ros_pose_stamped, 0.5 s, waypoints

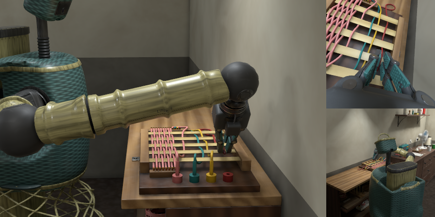R 780 -320 74, -20 56 -81, 94 34 1, 10. Base. Camera 925 -1334 432, -28 92 -26, 96 29 0
pose: {position: {x: 0.7803, y: -0.3204, z: 0.0737}, orientation: {x: -0.544, y: -0.779, z: -0.183, w: 0.253}}
gripper: {position: 0.0100}
base: {forward: 0.0000, left: 0.0000, turn_left: 0.000}

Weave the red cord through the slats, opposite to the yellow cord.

pose: {position: {x: 0.7781, y: -0.3132, z: 0.0813}, orientation: {x: -0.554, y: -0.790, z: -0.152, w: 0.214}}
gripper: {position: 0.0183}
